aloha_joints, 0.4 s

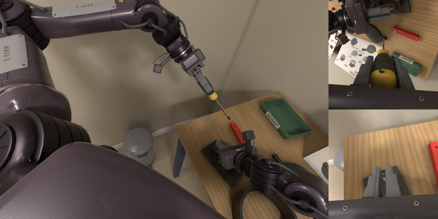R joints 61 49 -95 121 -19 -33 -103, 439 16 955, 47 58 -67, 78 -62 0, 8. L joints 112 69 -107 111 -49 37 109, 478 148 1149, 6 -73 -68, 65 55 -53, 33. Torso joints 804. Base. Camera 115 45 1506, 47 35 -81, 60 -80 0
[1.948, 1.200, -1.872, 1.938, -0.850, 0.643, 1.897, 0.30, 1.068, 0.849, -1.660, 2.119, -0.334, -0.572, -1.800, 0.07, 0.804, 0.000, 0.000, 0.000]

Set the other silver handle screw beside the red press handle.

[1.947, 1.199, -1.872, 1.937, -0.850, 0.644, 1.897, 0.00, 1.136, 0.869, -1.589, 2.115, -0.464, -0.510, -1.692, 0.00, 0.804, 0.000, 0.000, 0.000]
